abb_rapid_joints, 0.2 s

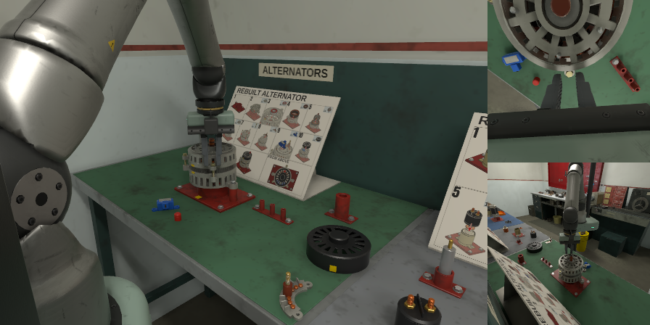R joints 38 41 10 90 -8 50 -13, 533 -291 131, 0 0 -100, -20 -98 0, 20. Torso joints 546. Base. Camera -272 -118 404, 90 -29 -32, -31 -95 -1
MoveAbsJ [37.7,40.5,10.1,90.4,-8.5,49.8,-13.1], vmax, fine, tool0;
g_MoveTo 19.6;
Set_torso [545.5];
Set_base [0.0,0.0,0.0];

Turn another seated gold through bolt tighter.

MoveAbsJ [38.4,40.7,11.1,90.3,-9.3,49.8,-16.3], vmax, fine, tool0;
